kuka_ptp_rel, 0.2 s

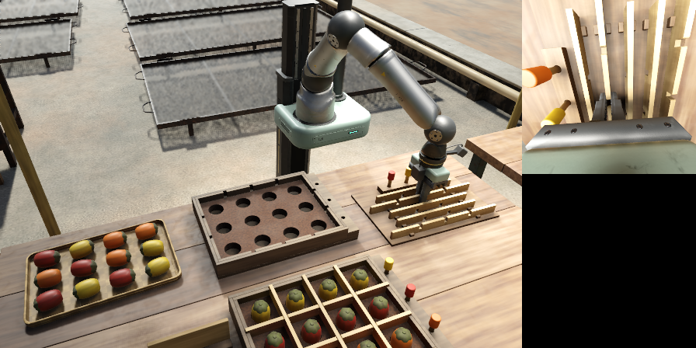R joints 20 45 39 96 -34 52 -54, 582 72 26, 0 0 -100, 100 -4 0, 7. Torso joints 467. Base. Camera 1297 -694 802, -76 28 -59, 36 93 -1

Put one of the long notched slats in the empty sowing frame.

PTP_REL {A1 0.28, A2 -0.67, A3 0.39, A4 -0.07, A5 0.50, A6 0.66, A7 -0.34}
GRIP(0.4)
